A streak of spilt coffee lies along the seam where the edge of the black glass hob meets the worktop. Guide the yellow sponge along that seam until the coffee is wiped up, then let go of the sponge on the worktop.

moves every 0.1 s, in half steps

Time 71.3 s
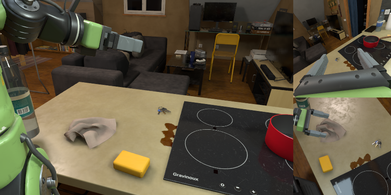C526 R490526383570529565567506426094e454474299

R501498498
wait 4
Re507500503
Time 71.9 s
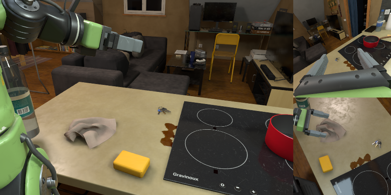C526 R490526383570529565567506426094e454474299

hold
hold
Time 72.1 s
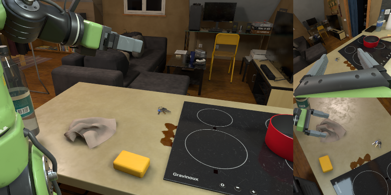C526 R490526383570529565567506426094e455474300

hold
Re507500503
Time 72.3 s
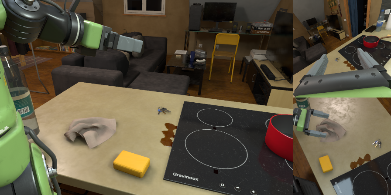C526 R490526383570529565567506426094e455474300

hold
R501502498
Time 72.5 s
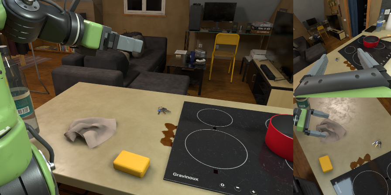C526 R490526383570529565567506426094e456474300

R505522489499506502500
R505546480499514506500
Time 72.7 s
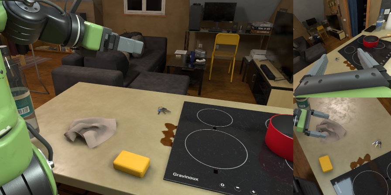C526 R491528382571530564566506425094e455475301

R503574473498524510500e433510547
R501598468496532514500e401522559
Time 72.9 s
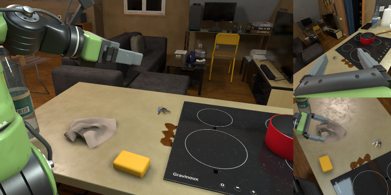C526 R491535379574533558559508420094e449475306

R500610467495540515500e384536568
R500618467494546519500e391550580
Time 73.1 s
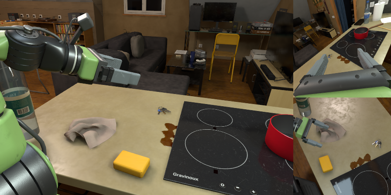C526 R491547376580537547548509413094e436479313

R494618473493548521500e411558585
R492616479493548521500e435562585
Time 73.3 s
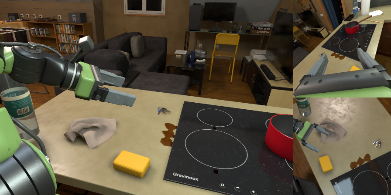C526 R490559374584544532531510405094e426485322

R488612483493550521500e456564583
R485604489493550521500e475562581
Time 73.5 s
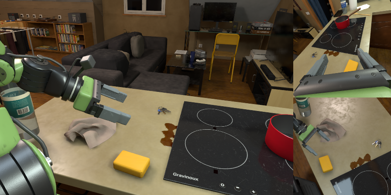C526 R489571372585550516513509401094e421492331

R481598494495548522500e489560578
R480594495495548522500e503558576
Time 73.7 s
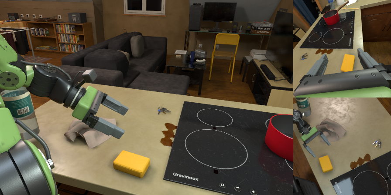C526 R487582371583556500495507400094e419499339

R478586499495546522500
R480576500494542519500
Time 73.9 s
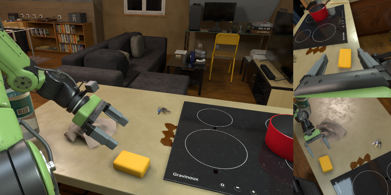C526 R484591372577562485477504403094e420505347

R487554501496530514500
R491534500498520510500
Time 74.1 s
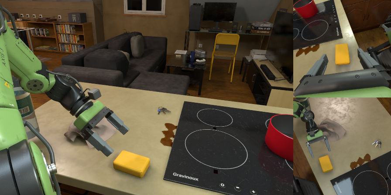C526 R483598372572565474466501406094e422509352

R495516498
hold
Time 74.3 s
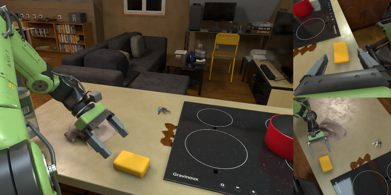C526 R482600372569566471461500408094e424511354

hold
hold
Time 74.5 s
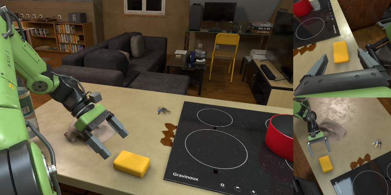C526 R482600372569566471462500408094e424511354

hold
hold
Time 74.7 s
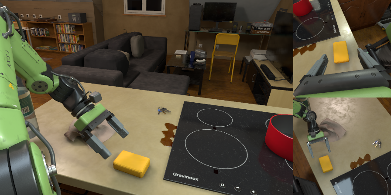C526 R482600372569566471462500408094e424511354

R503496497
hold
